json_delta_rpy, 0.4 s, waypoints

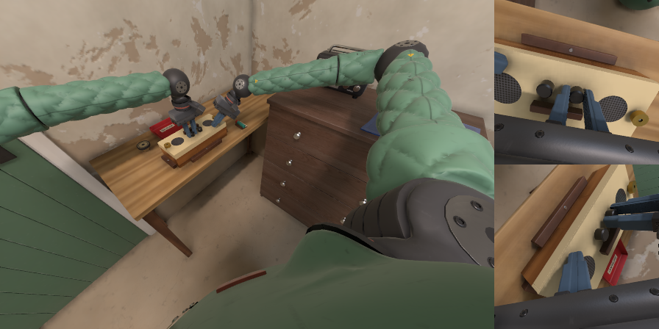R 763 -213 94, 11 68 -72, 11 71 69, 0. L 743 -102 97, 0 0 -100, -38 93 0, 21. Base. Head -28 49. Camera 129 -41 545, 58 -31 -76, -48 -88 0

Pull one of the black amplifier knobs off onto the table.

{"right": {"position": {"x": 0.0, "y": -0.2, "z": -10.8}, "rotation": {"roll": -0.7, "pitch": 0.3, "yaw": -0.1}}, "left": {"position": {"x": 0.0, "y": 0.0, "z": 18.0}, "rotation": {"roll": -0.2, "pitch": -0.2, "yaw": 0.0}, "grip": 0.00}, "base": {"forward": 0.1, "left": -0.2, "turn_left": 0.0}, "head": {"pan": 0.8, "tilt": -0.3}}
